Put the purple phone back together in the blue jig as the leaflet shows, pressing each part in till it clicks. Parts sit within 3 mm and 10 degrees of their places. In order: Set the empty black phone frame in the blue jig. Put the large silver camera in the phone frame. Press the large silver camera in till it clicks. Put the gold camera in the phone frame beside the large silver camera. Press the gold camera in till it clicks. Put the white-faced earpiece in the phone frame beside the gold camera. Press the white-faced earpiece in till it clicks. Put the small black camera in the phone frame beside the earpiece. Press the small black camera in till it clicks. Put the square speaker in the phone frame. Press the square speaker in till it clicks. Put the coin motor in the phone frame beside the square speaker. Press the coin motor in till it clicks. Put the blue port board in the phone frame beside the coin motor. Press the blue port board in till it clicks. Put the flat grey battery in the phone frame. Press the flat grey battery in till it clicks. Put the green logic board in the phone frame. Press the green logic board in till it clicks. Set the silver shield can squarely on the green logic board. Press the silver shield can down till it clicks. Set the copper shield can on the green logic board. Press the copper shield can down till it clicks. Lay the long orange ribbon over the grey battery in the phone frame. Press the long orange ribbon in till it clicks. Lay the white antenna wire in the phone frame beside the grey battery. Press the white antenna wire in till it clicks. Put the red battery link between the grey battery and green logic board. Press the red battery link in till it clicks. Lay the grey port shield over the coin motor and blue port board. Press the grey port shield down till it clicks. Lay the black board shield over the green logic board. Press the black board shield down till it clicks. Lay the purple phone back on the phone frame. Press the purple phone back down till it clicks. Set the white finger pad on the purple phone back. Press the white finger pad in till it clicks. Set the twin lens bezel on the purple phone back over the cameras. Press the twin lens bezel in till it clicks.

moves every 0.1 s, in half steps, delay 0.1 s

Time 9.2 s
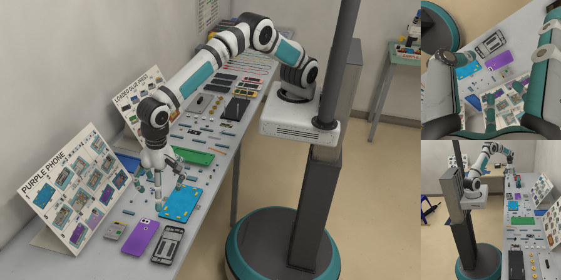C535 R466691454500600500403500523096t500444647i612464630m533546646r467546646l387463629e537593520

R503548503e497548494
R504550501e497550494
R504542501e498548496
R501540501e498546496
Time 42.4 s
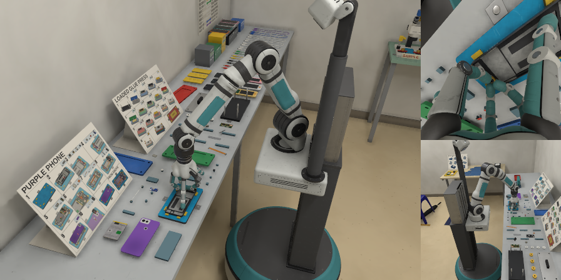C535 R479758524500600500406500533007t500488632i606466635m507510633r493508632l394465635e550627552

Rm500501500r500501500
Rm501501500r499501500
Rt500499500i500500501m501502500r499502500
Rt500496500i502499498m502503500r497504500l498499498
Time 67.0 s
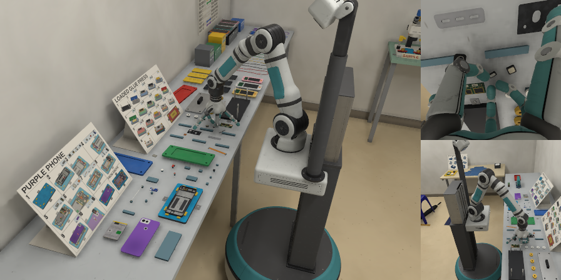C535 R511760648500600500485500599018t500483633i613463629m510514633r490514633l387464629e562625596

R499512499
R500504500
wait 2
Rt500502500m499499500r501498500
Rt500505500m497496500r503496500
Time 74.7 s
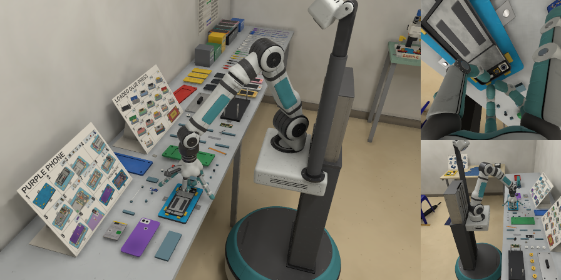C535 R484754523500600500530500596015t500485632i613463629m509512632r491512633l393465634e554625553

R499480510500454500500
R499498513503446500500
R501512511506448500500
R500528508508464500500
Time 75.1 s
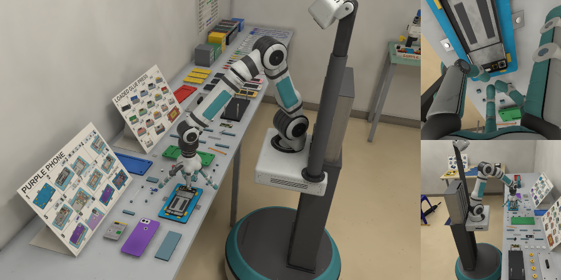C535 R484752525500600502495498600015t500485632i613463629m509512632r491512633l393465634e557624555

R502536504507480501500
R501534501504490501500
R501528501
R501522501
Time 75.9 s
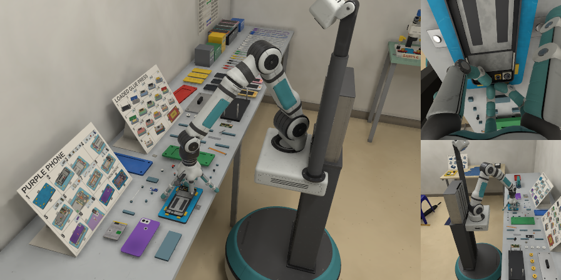C535 R484760525498600505481495598012t500488626i613463629m508513632r491512633l393465634e551626552

R500472508t500493510
R502474504t500494508
R501486501t500499502
Rt500502498
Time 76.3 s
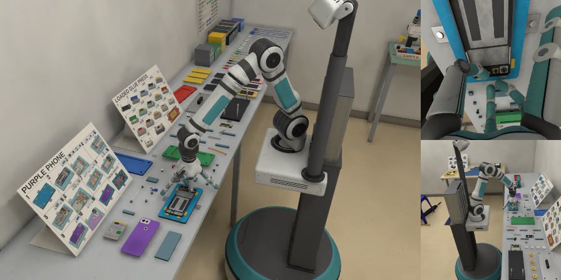C535 R484756526499600506481494598017t500481636i613463629m510512633r491512633l393465634e554625553

Rt500503496
R503494503m500501500
R509480508497504500500t500500498r499501500
R518464519494510500500
R540464542493522499500t500499500
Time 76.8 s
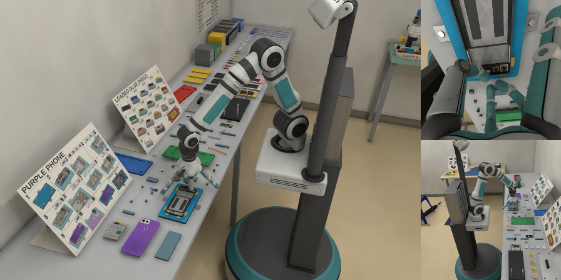C535 R484754527499600505482495598016t500484633i613463629m510513633r491513633l393465634e555624554

R565476565493532499500
R583486584494542500500
R591494591497548500500
R583502581500544500500
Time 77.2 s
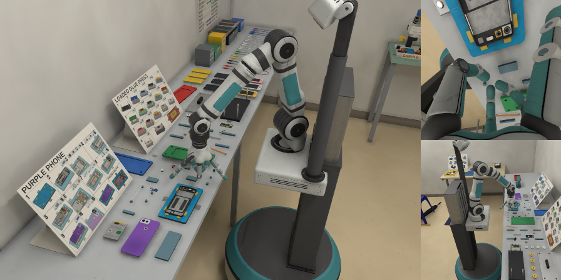C535 R496749539499600500505500600017t500483633i613463629m510513633r490513633l393465634e570619562

R567510566501534499500
R543520545501522499500
R524528524501512499500
R509520511
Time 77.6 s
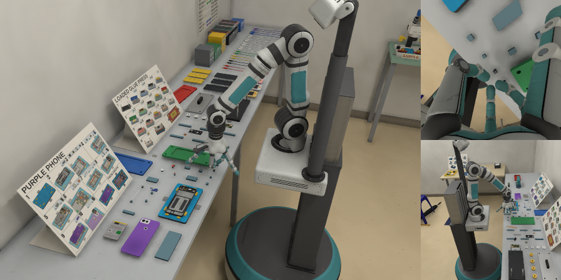C535 R511751554499600499531501595017t500483633i613463629m510513633r490513633l393465634e582617567

hold
R501498501500500500500
hold
R499500501500498500500
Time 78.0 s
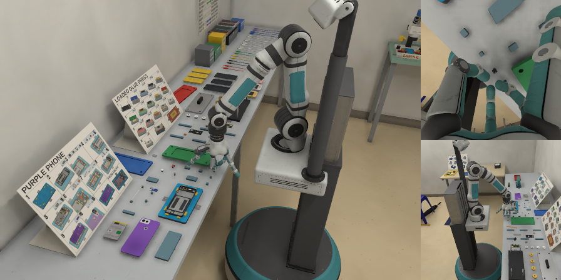C535 R512754555500600500533500594017t500483633i613463629m510513633r490513633l393465634e580617567

R486502501500488500500
R476504500500474500500
R483512504500466500500
R496520504500466500500
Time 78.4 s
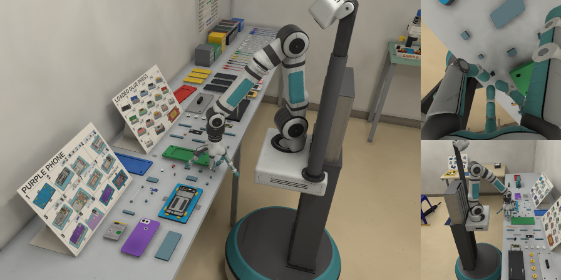C535 R509754555500600500523500597017t500483633i613463629m510513633r490513633l393465634e577617566

R506524505500474500500
R510522504499486501500
R506512503499494501500
hold
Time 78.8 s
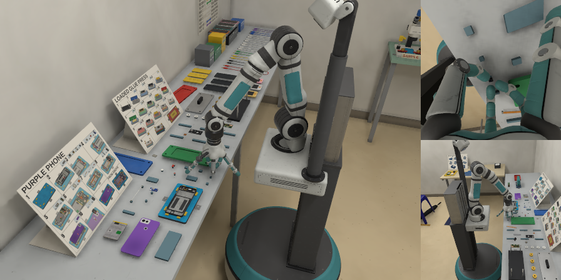C535 R509759556500600500504500600017t500483633i613463629m510513633r490513633l393465634e573618566

Rm500501500
hold
Rt500502500m499499500r501499500l494498495
Rt500505500m498497501r503496500
Rt500505500
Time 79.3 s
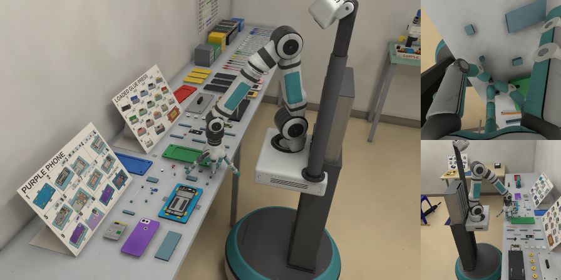C535 R509760556500600500503500600016t500484633i613463629m509513632r490513633l392464633e573618566

Rt500505500m497497501r503496500
Rt500505500m497496500r503496500
Rt500505500m497496500r503496500
Rt500501500m499498500r502498500l498500498
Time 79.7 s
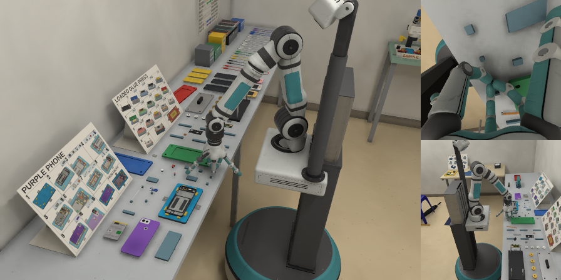C535 R509760556500600500503500600006t500490633i613463629m507509633r493509634l389464631e573618566

Rt500502498i499500501m499499498r502499498l499500499
Ri498501502l501500500
R501500501i497501503l501500501
hold
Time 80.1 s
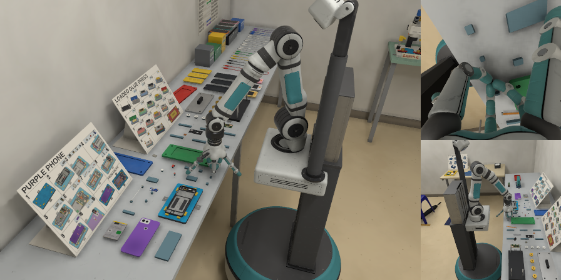C535 R509760556500600500503500600006t500490633i612464630m507509633r493509634l391464633e573618566

R501500501
hold
hold
R501492501
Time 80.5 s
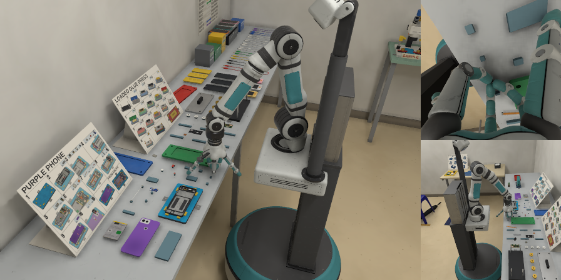C535 R509760556500600500503500600006t500490633i610464632m507509633r493509633l391464632e573618566

R500482500
R492464490500504500500t500502498i499500501m498499499r501499499l501501501
R485450475500506500500
R469452448500512500500
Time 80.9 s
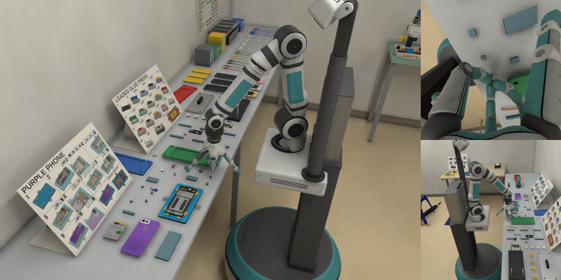C535 R508754554500600500505500600006t500490633i609464633m507509633r493509634l391465633e576617566

R454466423500520500500
R442484404499524499500
R436496395499526499500
R442504406500524500500
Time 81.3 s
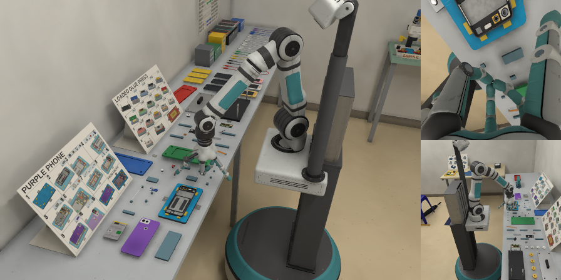C535 R497748536500600500520500598006t500491632i609464633m507509633r493509634l392465633e572618563

R454508426499520501500
R472518453499512501500
R486526477499506501500
R495518490
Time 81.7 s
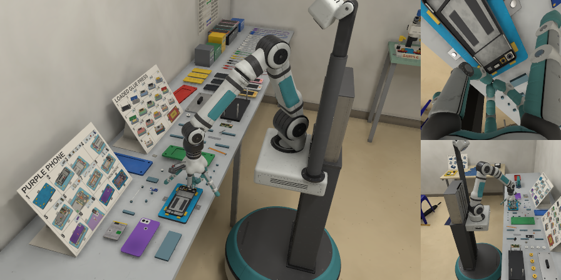C535 R489752521501600501532499595006t500491632i609464633m507509633r493509634l392465633e560622555

hold
hold
Rt500501499r502499498
R501500501
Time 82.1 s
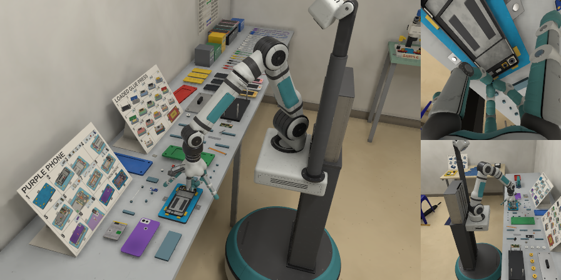C535 R488753521500600500533500595006t500491632i609464633m507509633r493509634l392465633e558623554

R501508501
R502516504
R502518504
R501512501
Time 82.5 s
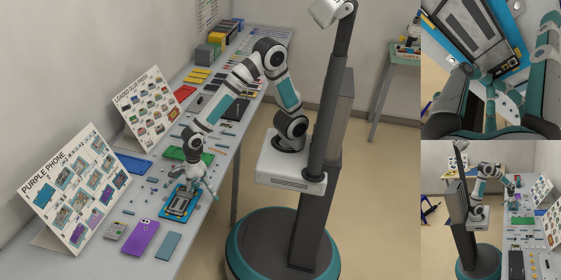C535 R488756521500600500533500595006t500491632i609464633m507509633r493509633l392465633e556624553

R503506500
hold
R501498501
hold
Rr502499499
Rt500501500m499500500r501500500
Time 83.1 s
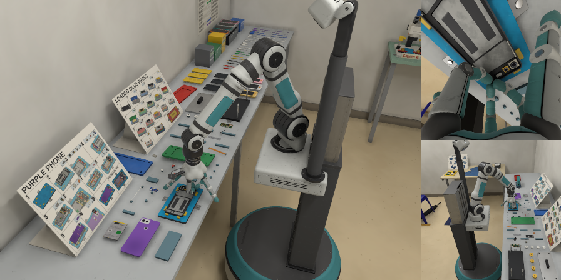C535 R488757521500600500533500595006t500491632i609464633m507509633r493509633l392465633e555625553

Rt500499500m500501500r500501500
Rm501501500r499501500
Rt500498500
Rt500495500i502500498m502503499r498503499l498499498
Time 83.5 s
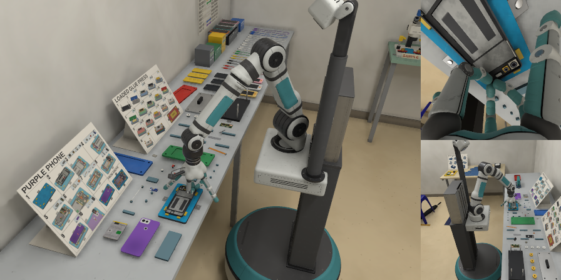C535 R488757521500600500533500595007t500490632i609464633m507510633r492510633l392465633e555625553

Rt500495500i503499497l497499497
Rm501502500l496499496
Rr500501500l497499497
hold
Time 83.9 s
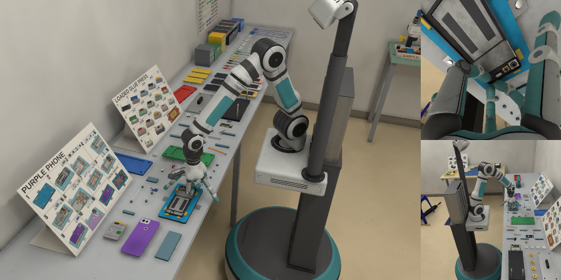C535 R488757521500600500533500595014t500485632i608465633m509512632r491512632l390464631e555625553

Ri504499496
hold
R501496501
R504488504500506500500
R506480505500514500500
R509484511504524498500
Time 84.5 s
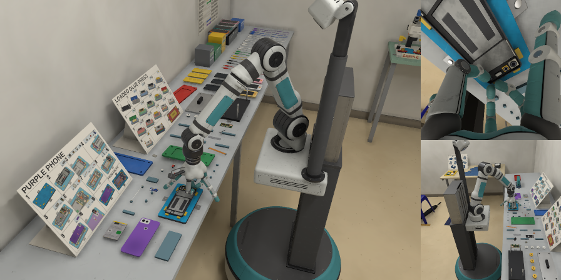C535 R488756521500600500534500594015t500485632i609465633m509513633r491513633l388464630e556624553

R511496515506532497500
R509510511506528497500
R506518508506518497500
R504522504504510498500
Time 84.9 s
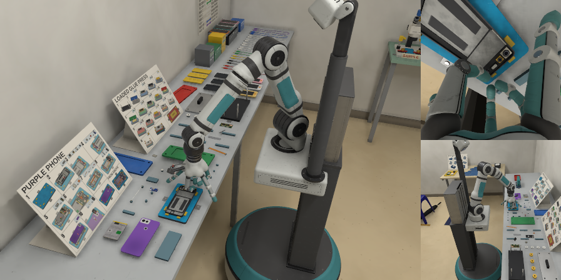C535 R490755523502600503552496585015t500485632i609465633m509513633r491513633l388464630e557624553

R503524503
R503524503
R504524504t500498503
R506522505t500496506
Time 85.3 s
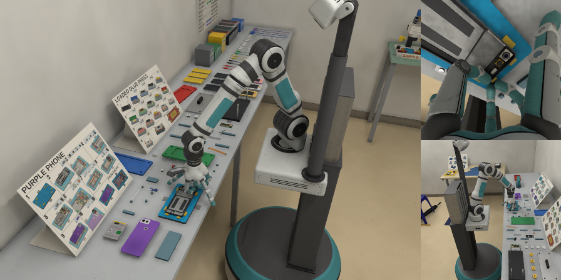C535 R490759523502600505556495583013t500488628i609465633m509513633r491513633l388464630e554625552

R507514507t500495508
R509492508t500493509
R507472507t500492510
R504474504t500493508
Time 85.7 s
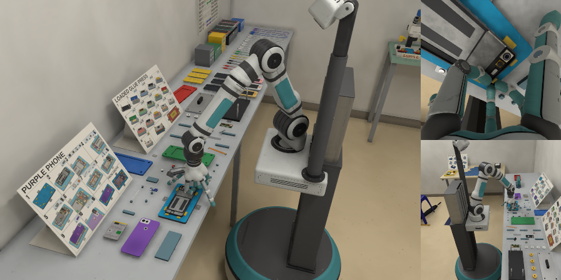C535 R490759523502600505556495583014t500487630i609465633m509513633r491513633l388464630e555625552

Rt500499501
Rt500503498
Rt500504496
R502496504t500501497m501501499r499501500
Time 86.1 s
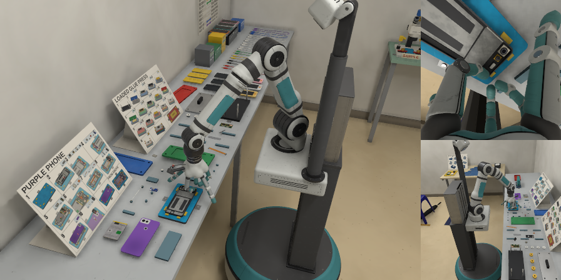C535 R490756524503600505556494583017t500482635i609465633m509513633r491513633l388464630e556624553

R502482515500502500500t500496498m503504499r497504500
R506468532497506500500m503504500
R510466563494512503500
R513470590496518504500
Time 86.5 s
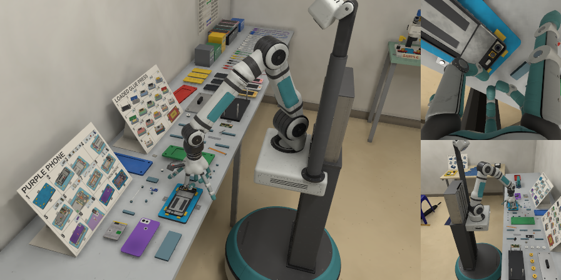C535 R491752527503600504558495582022t500481632i609465633m511515632r489515632l388464630e559623555

R515478611496524504500
R516486622497526503500
R516492625499526501500
R516494625500526500500
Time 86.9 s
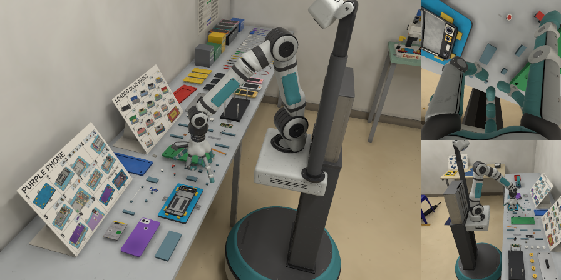C535 R493748550501600500570500571025t500480632i609465633m512516633r488517633l388464630e569619565

R516496625501526501500
R514496627501526501500
R516498628503526500500
R516500628503526500500
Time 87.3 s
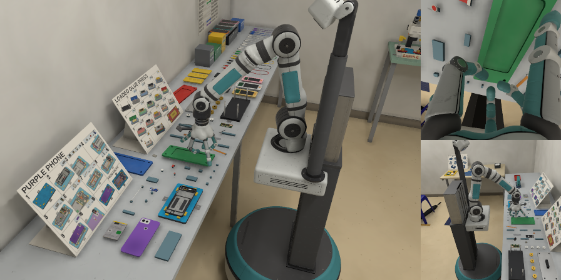C535 R496747577500600499583501556025t500480632i609465633m512517633r488517633l388464630e573618570

R514502627501526499500
R514502627501526499500
R514502627503526500500
R517504627503526500500
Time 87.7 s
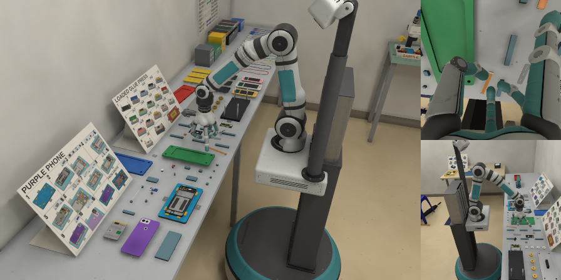C535 R499747605500600499592500538025t500480632i609465633m512517633r488517633l388464630e571619576

R514508627503524500500
R514514624503524500500
R514522610501522499500
R511526589501518499500
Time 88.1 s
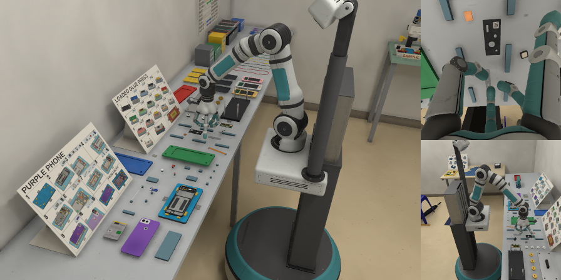C535 R501749632500600499598500520025t500480632i609465633m512517633r488517633l388464630e565621586

R506530559503512500500
R504528534503508500500
R503518514
R500504503501500501500
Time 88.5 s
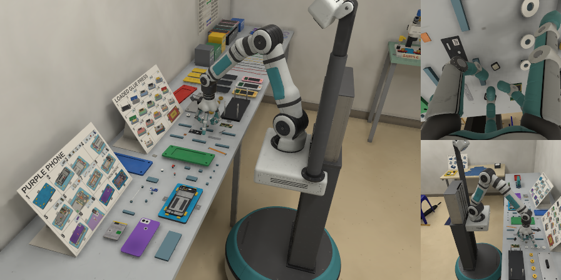C535 R503755646500600499600500510025t500480632i609465633m512517633r488517633l388464630e560626595

R500498500
hold
R500502500500502500500
R495512509503508500500
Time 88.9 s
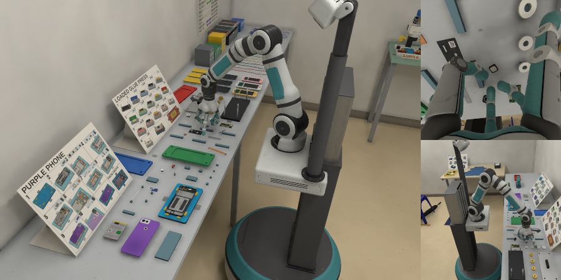C535 R503756646500600500600500510025t500480632i609465633m512517633r488517633l388464630e560626595

R492522517504516501500
R495526514504514501500
R499524507
R500514500
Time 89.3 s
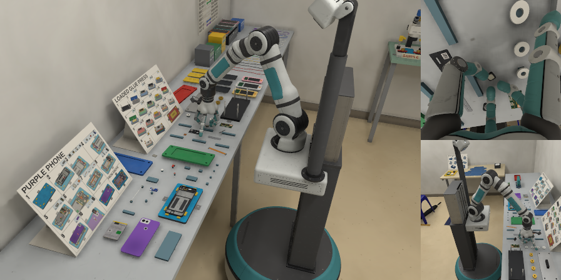C535 R501760649500600502600500501025t500480632i609465633m512517633r488517633l388464630e557628598

hold
hold
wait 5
Rt500503500m498497500r502497500
Rt500505500m497496500r503496500
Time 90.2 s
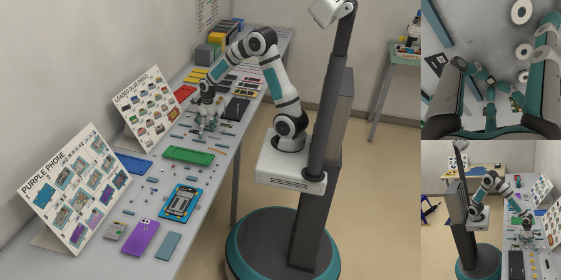C535 R501762649500600503600500501025t500480632i609465633m512517633r488517632l388464630e556629599

Rm497496500
Rt500504500m497496499r503496500
Rt500504501m497496500r503496500
Rt500499500m499498500r500499500
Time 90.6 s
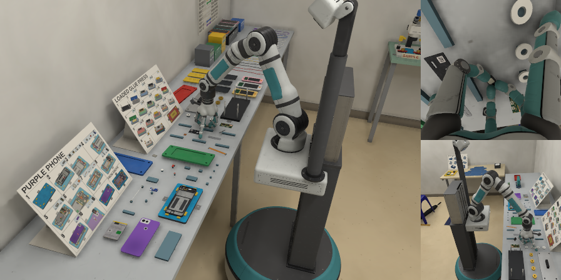C535 R501762649500600503600500501015t500484632i609465633m509513633r491513633l388464630e556629599

Rt500501498i503499497m499498498r500499498l501500501
Ri501500499l505501504
Rt500504498i499500500m499498498r501498499l506502505
Rt500503499i499500501l506502505
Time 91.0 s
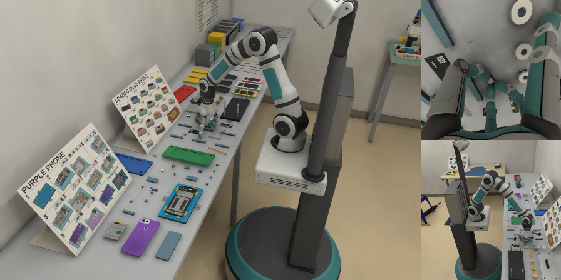C535 R501762649500600503600500501014t500484632i608465634m509512633r491512632l390464631e556629599

Rl505502504
R503500500501502499500
Ri501500499l505502504
hold
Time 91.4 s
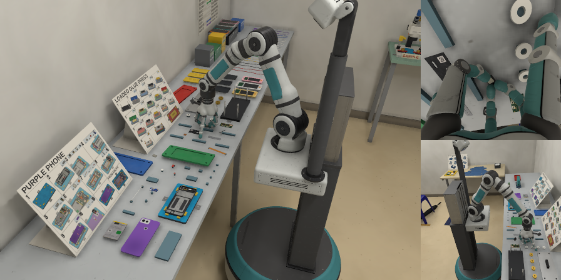C535 R501762649500600502600500500014t500485632i607465635m509512633r491512633l391465633e556629598

hold
R503494500i499501501
R501484499501498501500i497501502l505501504
R496468483500490500500
R493454461500480500500l504501503
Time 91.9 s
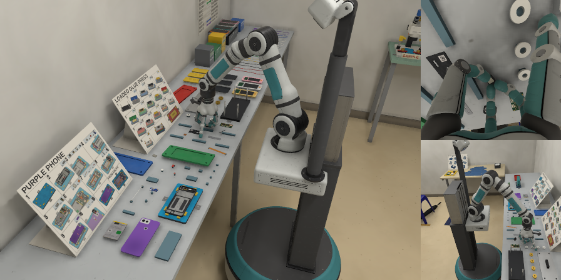C535 R501761649500600502600500500014t500485632i606466636m509512633r491512633l395466635e556628598

R485448430499464499500i498501501r501498498
R477450403497450500500
R472460385497442500500
R472470377499436499500
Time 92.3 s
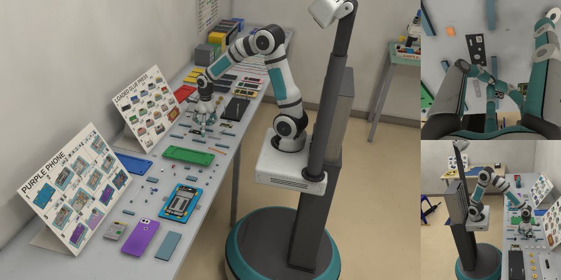C535 R498751635500600502597500526014t500485632i602467638m509512633r491512633l398467638e562623588

R470478373499434499500
R470484373497434500500
R470490373496434499500
R470494373497434500500
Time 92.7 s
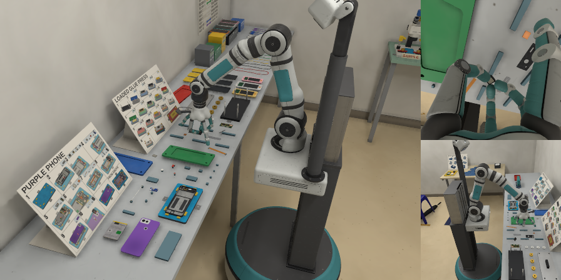C535 R492746607500600501573499568014t500485632i602467638m509512633r491512633l398467638e566620577

R470496370497432500500
R470498370497432500500
R470500373497434500500
R470500373497434500500
